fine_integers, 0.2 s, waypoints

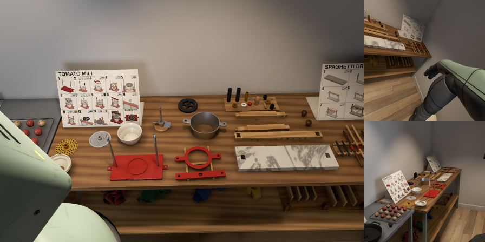R 644 -308 1152, 0 0 -100, 100 0 0, 115, tips 19 -13 147, 30 125 149, 8 126 150, -14 48 80. Base. Camera 112 -174 1948, 45 53 -72, 75 -66 -2
64379,-30842,115202,22207,22217,35,11520,1943,-1307,14747,3039,12501,14916,797,12568,14989,-1366,4806,7988,0,0,0

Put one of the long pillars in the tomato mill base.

64546,-30699,115184,22205,22221,-17,11520,1933,-1277,14756,2989,12507,14914,765,12569,14989,-1380,4805,7992,-49,0,-21
